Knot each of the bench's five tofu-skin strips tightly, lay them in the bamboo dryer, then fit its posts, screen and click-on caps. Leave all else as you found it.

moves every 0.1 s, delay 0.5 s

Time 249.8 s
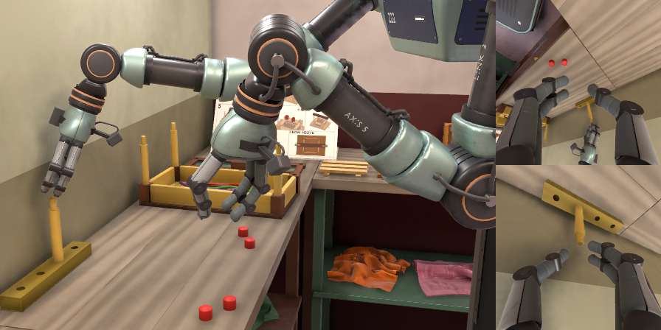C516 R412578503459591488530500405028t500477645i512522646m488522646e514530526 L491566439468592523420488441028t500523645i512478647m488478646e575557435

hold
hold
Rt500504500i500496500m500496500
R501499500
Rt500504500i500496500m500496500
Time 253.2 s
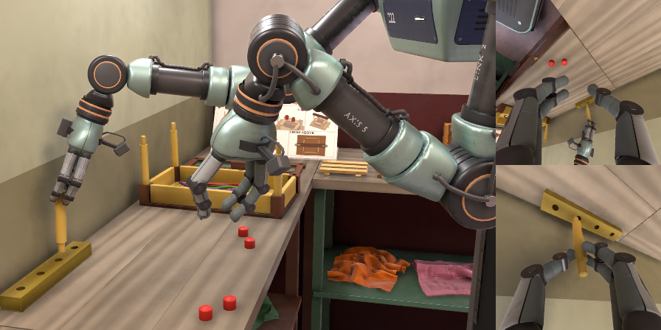C516 R416582505461591485533499406008t500488644i512513646m488513646e518534527 L490567439468592523420488441028t500523645i512478647m488478646e575557435

R550491518499494497500
R550491518498494497500
R551491518498494497500
R551491518498494497500
R551491518499494497500
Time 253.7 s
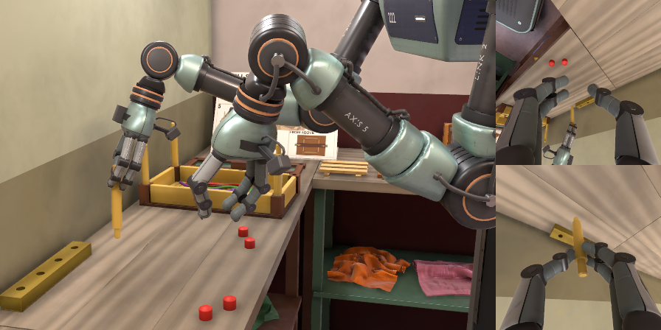C516 R441578514466592479542495410008t500488644i512513646m488513646e537549533 L491566439468592523420488441028t500523645i512478647m488478646e575557435

R550491518499495498500
R550492518498495498500
R550492518498494497500
R544492516498495497500
R540492515498495498500
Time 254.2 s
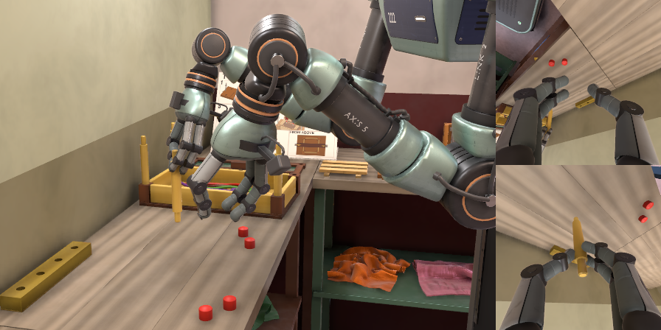C516 R468573524472592473552491415008t500488644i512513646m488513646e555556545 L491566439468592523420488441028t500523645i512478647m488478646e575557435

R535493512498495498500
R530494510499495498500
R522496507499496498500
R511498502
R503499499499499499500t500520490i500482492m500480490
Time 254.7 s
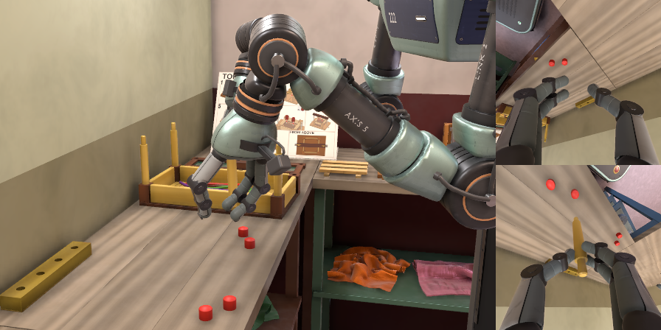C516 R493569534478593469559487420008t500488644i512513646m488513646e572552575 L491566439468592523420488441028t500523645i512478647m488478646e575557435

hold
hold
R501499500 B499498499
B495492497
B490482494
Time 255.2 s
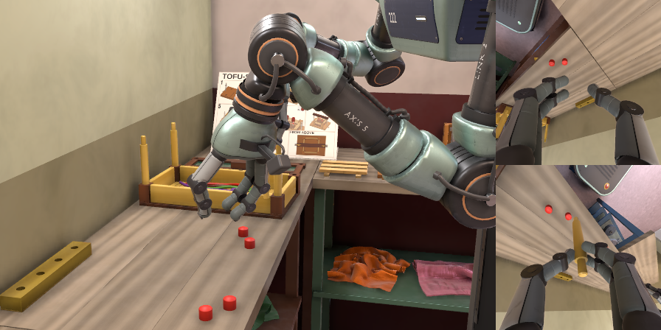C516 R507567539484593466564484425008t500488644i512513646m488513646e578531605 L491566439468592523420487441028t500523645i512478647m488478646e574557435

B483472491
B478463488
B473455486
R503499504 B470449484
B467444482
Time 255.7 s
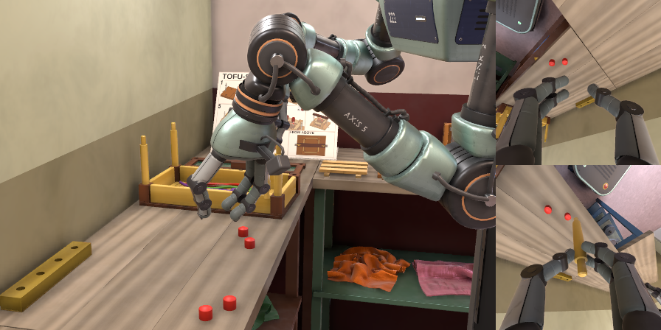C516 R507567539484593465564483425008t500488644i512513646m488513646e579531606 L491567440468592524420488441028t500523645i512478647m488478646e575557436

B466443481
B466443481
B466443481
B469447482
B471451484
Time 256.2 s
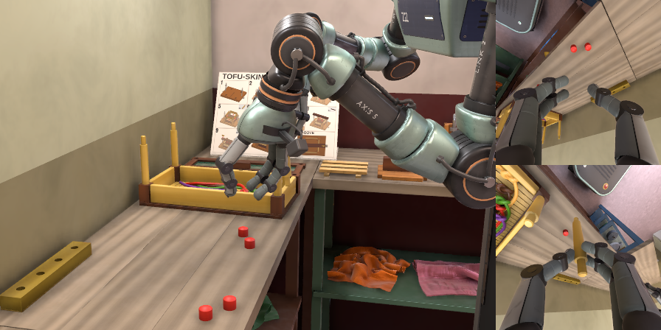C516 R521567565483592466561483422008t500488644i512513646m488513646e595530629 L500567466469592525418488445028t500523645i512478647m488478646e584557458

B474457486
B480466489
B485475491
B491484494
hold
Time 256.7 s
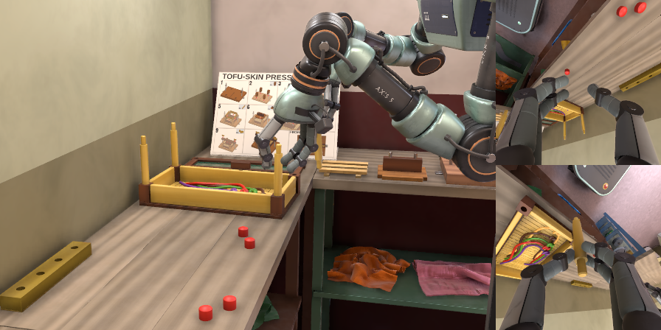C516 R543567601480592467555483418008t500488644i512513646m488513646e621530659 L515566504471592527414487451028t500523645i512478647m488478646e597557490

hold
hold
hold
hold
hold
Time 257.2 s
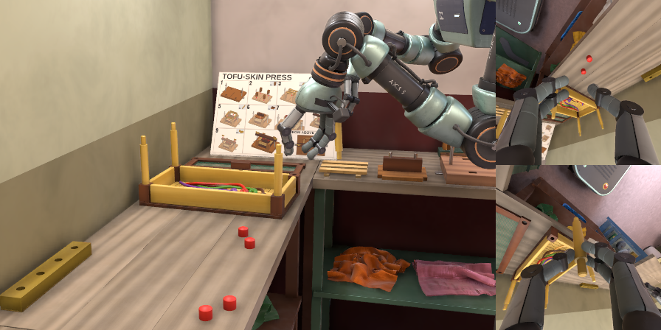C516 R556567621479592468552483416008t500488644i512513646m488513646e636531675 L525566525472592528412487454028t500523645i512478647m488478646e606557506

hold
hold
hold
R493501500502496503500
R485504501503492505500
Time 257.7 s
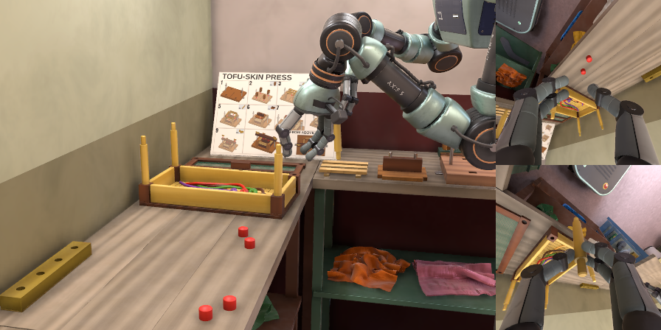C516 R555567620479592468552483416008t500488644i512513646m488513646e636530675 L524567524472592528412488454028t500523645i512478647m488478646e606557507

R476507502503490506500
R470509503504490506500
R469509503504490506500
R472508502504490506500
R478507503504491505500
